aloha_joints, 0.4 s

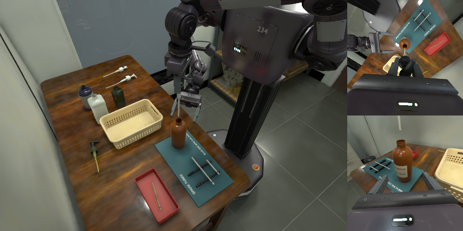R joints -23 60 -51 130 34 -8 -158, 358 -103 99, 82 47 -32, 50 -86 1, 96. L joints 136 1 -112 92 -67 45 121, 430 -56 345, 1 0 -100, 87 50 0, 32. Torso joints 709. Base. Camera 797 342 774, -45 -52 -73, -76 66 -1
[2.370, 0.020, -1.951, 1.602, -1.175, 0.779, 2.113, 0.29, -0.404, 1.040, -0.887, 2.269, 0.587, -0.141, -2.763, 0.87, 0.709, 0.000, 0.000, 0.000]

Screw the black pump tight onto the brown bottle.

[2.359, 0.019, -1.953, 1.606, -1.170, 0.768, 2.113, 0.00, -0.379, 1.007, -0.889, 2.246, 0.566, -0.152, -2.765, 0.87, 0.709, 0.000, 0.000, 0.000]
